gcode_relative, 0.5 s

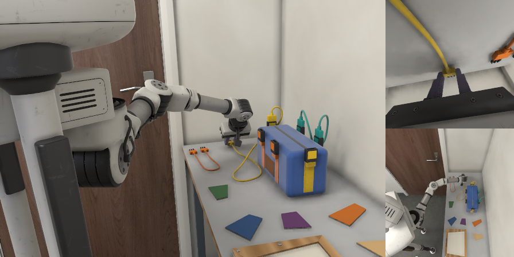R 951 308 28, 34 58 -74, -86 51 0, 29. Base. Camera 1 -567 467, 62 73 -28, 75 -66 -6

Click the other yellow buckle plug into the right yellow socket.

G91 G1 X-67.8 Y-81.7 Z61.0 A-12.9 B8.7 C-1.6 S0.1
